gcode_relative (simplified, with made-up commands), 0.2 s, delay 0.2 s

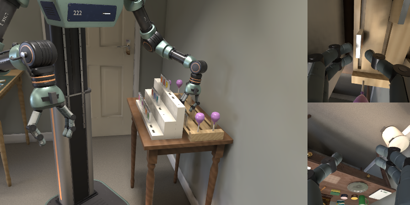R 411 -338 265, 21 0 -98, 0 100 0, 56, tips 0 -37 145, 12 36 146, -12 36 146. L 344 439 117, -8 -11 -99, 56 82 -14, 20, tips 0 19 146, 12 -19 146, -12 -18 147. Base. Camera 1022 -611 630, -62 70 -37, 73 68 6

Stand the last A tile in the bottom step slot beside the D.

T1 G91 G1 X0.0 Y0.0 Z0.0 A0.0 B0.0 C0.0 S56.5
T2 G91 G1 X-1.5 Y-1.4 Z-8.8 A-0.2 B-0.1 C0.2 S20.1
